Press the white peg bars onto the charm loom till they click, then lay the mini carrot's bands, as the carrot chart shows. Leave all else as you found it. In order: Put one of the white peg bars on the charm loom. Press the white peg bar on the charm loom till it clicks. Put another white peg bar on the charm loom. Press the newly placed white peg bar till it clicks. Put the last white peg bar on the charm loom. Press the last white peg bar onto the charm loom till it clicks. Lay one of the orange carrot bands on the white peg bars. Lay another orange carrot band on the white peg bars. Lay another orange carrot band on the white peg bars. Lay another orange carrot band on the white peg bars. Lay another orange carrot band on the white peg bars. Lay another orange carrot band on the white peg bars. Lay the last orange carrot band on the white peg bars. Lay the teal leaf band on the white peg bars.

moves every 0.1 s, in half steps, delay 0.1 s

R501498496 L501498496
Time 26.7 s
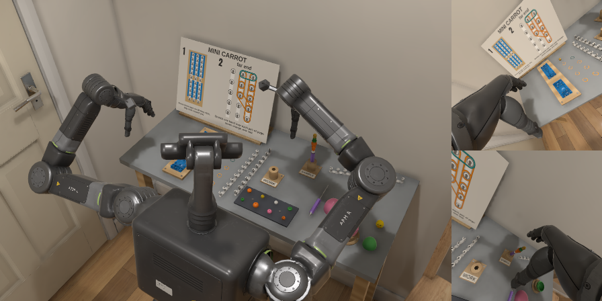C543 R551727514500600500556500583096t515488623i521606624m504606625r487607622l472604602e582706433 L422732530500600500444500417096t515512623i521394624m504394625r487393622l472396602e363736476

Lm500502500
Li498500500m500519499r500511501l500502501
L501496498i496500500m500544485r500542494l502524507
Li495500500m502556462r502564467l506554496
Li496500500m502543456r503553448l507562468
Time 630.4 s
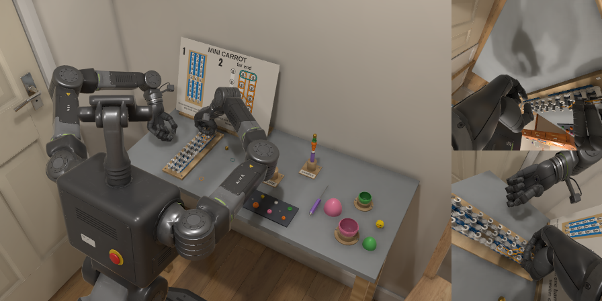C543 R472777565505600497418506557000t517542606i519551609m507545563r490543556l478542551e517732482 L443770556565528429551415513001t518465606i518441608m506457574r490460566l478461559e363705551

R495496495
hold
hold
hold
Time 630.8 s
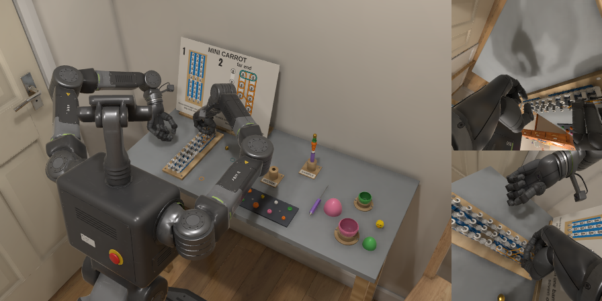C543 R472777565509599493419512557000t517542606i519551609m507545563r490543556l478542551e514730484 L443770556565528429551415513001t518465606i518441608m506457574r490460566l478461559e363705551

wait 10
R498498491
R498498491502500501500
R500498492
R500498492501498502500
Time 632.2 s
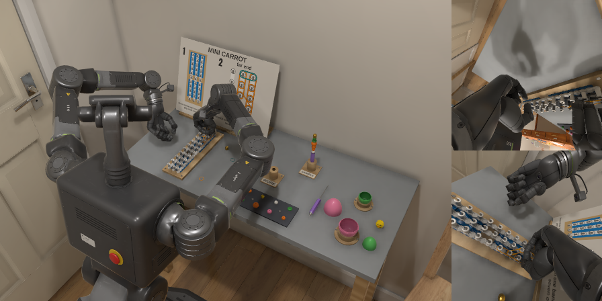C543 R472777565509599494419511558000t517542606i519551609m507545563r490543556l478542551e515730483 L443770556565528429551415513001t518465606i518441608m506457574r490460566l478461559e363705551

R498498491501498504500e505498497
R498498491504500507500e510502494
R498498491506500510500
R498500491507500510500
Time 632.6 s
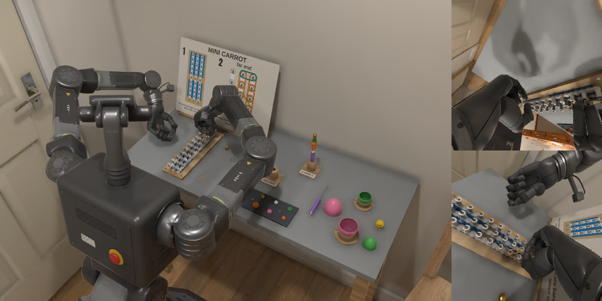C543 R473777564506600495419508558000t517542606i519551609m507545563r490543556l478542551e517730482 L443770556565528429551415513001t518465606i518441608m506457574r490460566l478461559e363705551

R498502491507498510500
R498502493506498510500
R498502493506500510500
R498502491504500507500
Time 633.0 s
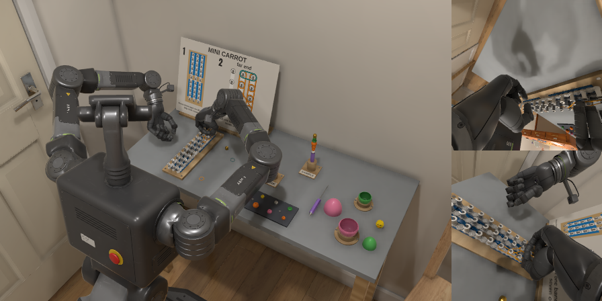C543 R473777565500600500418500558000t517542606i519551609m507545563r490543556l478542551e520733480 L443770556565528429551415513001t518465606i518441608m506457574r490460566l478461559e363705551

R498500491505500505500
R498500491
R498500491501498502500
R499500489
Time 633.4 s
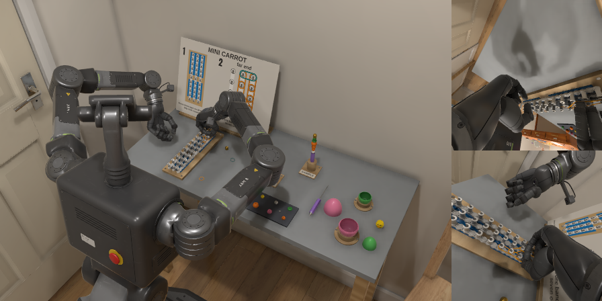C543 R473777564497600503419496558000t517542606i519551609m507545563r490543556l478542551e522735478 L443770556565528429551415513001t518465606i518441608m506457574r490460566l478461559e363705551

R501500490
hold
R501500490
hold
